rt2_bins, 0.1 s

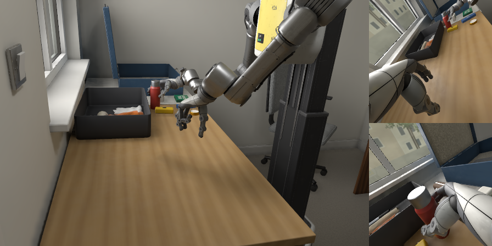R 547 -407 86, 70 52 -50, 60 -80 0, 65, tips 12 10 134, 25 92 136, 7 91 135, -11 43 71. L 518 283 152, 0 0 -100, -56 83 0, 69, tips 12 -8 134, 26 -93 135, 7 -94 136, -11 -44 71. Base. Camera 789 1218 551, -23 -90 -36, -97 23 5

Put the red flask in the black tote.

0 128 128 128 128 128 128 113 128 129 128 128 128 128 128 126 128 128 128 128 128 128 128 128 128 128 85 128 128 128 128 128 128 128 128 128 128 128 128 128 128 128
